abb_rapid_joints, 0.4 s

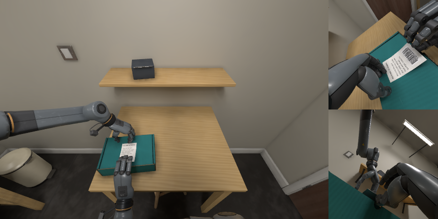R joints 17 0 -88 87 83 89 -86, 386 177 896, 97 7 -23, 23 1 97, 26, tips 17 24 124, 25 66 125, 6 66 125, -14 66 121. L joints 71 74 -97 90 -54 45 108, 512 215 881, -3 16 -99, -17 97 17, 37, tips 17 -20 124, 26 -74 125, 6 -73 124, -15 -74 121. Torso joints 679. Base. Head 0 42. Camera 133 0 1441, 74 0 -67, 0 -100 0
T_ROB_R: MoveAbsJ [17.0,0.3,-88.0,87.1,82.8,89.5,-86.1], vmax, fine, tool0;
T_ROB_R: g_MoveTo 26.2;
T_ROB_R: Set_thumb [16.6,23.6,123.6];
T_ROB_R: Set_index [25.3,66.3,124.6];
T_ROB_R: Set_middle [5.6,66.3,124.6];
T_ROB_R: Set_ring [-14.3,66.3,120.9];
T_ROB_L: MoveAbsJ [70.7,74.4,-97.1,90.4,-53.7,44.6,108.2], vmax, fine, tool0;
T_ROB_L: g_MoveTo 36.7;
T_ROB_L: Set_thumb [16.9,-20.0,123.6];
T_ROB_L: Set_index [26.0,-73.5,124.5];
T_ROB_L: Set_middle [5.6,-72.9,124.2];
T_ROB_L: Set_ring [-15.0,-73.6,121.0];
Set_torso [679.1];
Set_base [0.0,0.0,0.0];
Set_head [0.0,42.0];

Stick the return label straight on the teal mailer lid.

T_ROB_R: MoveAbsJ [15.4,0.9,-90.6,89.2,81.3,91.5,-88.0], vmax, fine, tool0;
T_ROB_R: g_MoveTo 23.0;
T_ROB_R: Set_thumb [16.6,26.6,123.6];
T_ROB_R: Set_index [25.0,66.4,124.5];
T_ROB_R: Set_middle [5.6,66.4,124.6];
T_ROB_R: Set_ring [-14.1,66.6,121.0];
T_ROB_L: MoveAbsJ [70.7,74.2,-97.3,90.3,-53.9,44.6,108.3], vmax, fine, tool0;
T_ROB_L: g_MoveTo 37.3;
T_ROB_L: Set_thumb [16.5,-20.1,123.6];
T_ROB_L: Set_index [25.9,-74.5,124.6];
T_ROB_L: Set_middle [5.6,-72.8,124.7];
T_ROB_L: Set_ring [-14.5,-73.9,120.9];
Set_base [-0.1,0.0,0.0];
Set_head [-0.1,42.0];
